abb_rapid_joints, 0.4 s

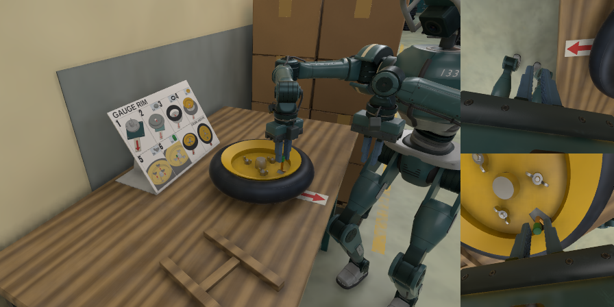R joints 91 36 -89 84 -89 91 -38, 529 -185 123, 1 0 -100, -100 6 -1, 21. L joints 93 21 -79 95 -86 101 -97, 441 41 184, 0 -1 -100, 15 -99 1, 14. Torso joints 339. Base. Camera 1141 376 584, -52 -71 -48, -80 60 -2
T_ROB_R: MoveAbsJ [91.5,36.0,-89.1,84.0,-89.2,91.5,-38.3], vmax, fine, tool0;
T_ROB_R: g_MoveTo 21.5;
T_ROB_L: MoveAbsJ [92.6,21.1,-79.2,95.5,-86.0,100.8,-96.6], vmax, fine, tool0;
T_ROB_L: g_MoveTo 13.9;
Set_torso [339.2];
Set_base [0.0,0.0,0.0];

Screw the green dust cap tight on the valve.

T_ROB_R: MoveAbsJ [91.3,36.0,-89.5,83.9,-89.3,91.1,-76.4], vmax, fine, tool0;
T_ROB_R: g_MoveTo 0.5;
T_ROB_L: MoveAbsJ [92.2,21.2,-79.5,95.6,-86.4,100.5,-96.6], vmax, fine, tool0;
Set_torso [343.4];
